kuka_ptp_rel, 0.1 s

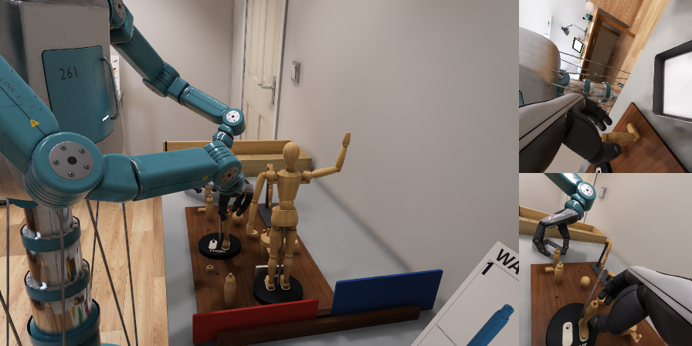R joints 42 7 -64 71 61 -48 -9, 418 92 898, -23 21 -95, 53 85 6, 28, tips 15 25 125, 23 68 126, 6 68 125. L joints 13 51 -33 85 97 -85 -153, 301 291 865, 24 -42 -87, 87 50 0, 34, tips 15 -23 125, 24 -71 125, 6 -71 125. Torso joints 439. Base. Camera 585 -727 1333, -12 92 -36, 99 15 6

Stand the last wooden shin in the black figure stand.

R: PTP_REL {A1 -1.71, A2 2.20, A3 0.62, A4 5.49, A5 -5.99, A6 0.03, A7 6.55}
R: GRIP(38.7)
L: PTP_REL {A1 0.25, A2 -0.60, A3 -0.26, A4 -0.66, A5 -0.38, A6 0.10, A7 -0.21}
L: GRIP(23.1)
L: SET_index({index_x 0.0, index_y 1.0, index_z 0.0})
